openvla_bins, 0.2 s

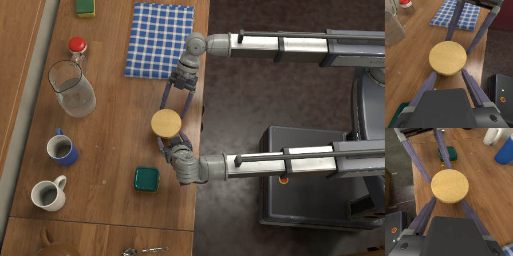R -65 -58 1309, -31 83 47, -91 -40 10, 64. L -70 31 1275, -24 -33 91, 95 -27 15, 64. Camera 1276, 5 -35 -93

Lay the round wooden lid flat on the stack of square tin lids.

120 150 119 128 129 126 198 120 150 119 129 126 126 198
